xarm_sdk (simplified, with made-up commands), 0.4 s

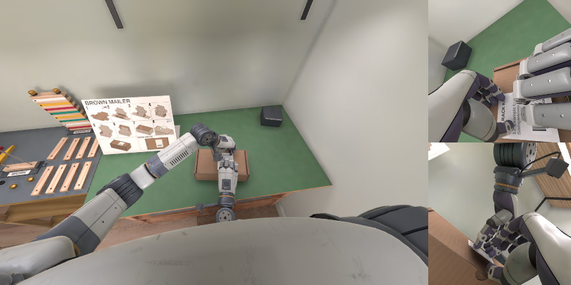R 403 -105 109, 78 -27 -57, 58 -5 82, 31, tips 16 21 123, 22 67 126, 4 66 126, -13 67 122, -28 69 110. L 472 -124 95, 0 -2 -100, -24 97 -2, 35, tips 16 -22 125, 21 -72 125, 4 -72 125, -12 -72 122, -28 -74 109. Base. Head -9 54. Camera 121 -10 704, 58 -9 -81, -15 -99 0
right.set_servo_cartesian([403.4, -104.7, 109.4, 124.7, 6.8, 75.8])
right.set_gripper_position(271)
right.move_thumb(15.6, 21.0, 123.4)
right.move_index(21.7, 66.8, 125.8)
right.move_middle(4.5, 66.4, 125.6)
right.move_ring(-12.6, 67.0, 121.8)
right.move_little(-27.7, 69.1, 109.6)
left.set_servo_cartesian([472.0, -123.7, 95.1, -179.1, 0.0, -166.0])
left.set_gripper_position(306)
left.move_thumb(16.1, -21.9, 125.0)
left.move_index(21.0, -71.5, 125.4)
left.move_middle(4.3, -71.5, 125.5)
left.move_ring(-12.2, -72.0, 121.7)
left.move_little(-27.7, -74.3, 109.3)
base.move(0.0, 0.0, 0.0)
head.move(-8.6, 54.4)

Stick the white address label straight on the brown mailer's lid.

right.set_servo_cartesian([402.4, -104.6, 108.3, 124.9, 6.8, 75.8])
right.set_gripper_position(283)
right.move_thumb(14.5, 20.0, 124.3)
right.move_index(20.7, 66.7, 125.8)
right.move_middle(4.5, 66.5, 125.6)
right.move_ring(-12.7, 67.1, 122.1)
right.move_little(-27.8, 69.4, 109.7)
left.set_servo_cartesian([471.8, -122.7, 89.9, -178.9, -0.1, -165.9])
left.set_gripper_position(290)
left.move_thumb(16.1, -23.9, 124.0)
left.move_index(20.8, -72.3, 125.0)
left.move_middle(3.3, -72.6, 125.4)
left.move_little(-27.7, -74.1, 109.3)
base.move(0.0, 0.1, 0.0)
head.move(-8.5, 54.3)
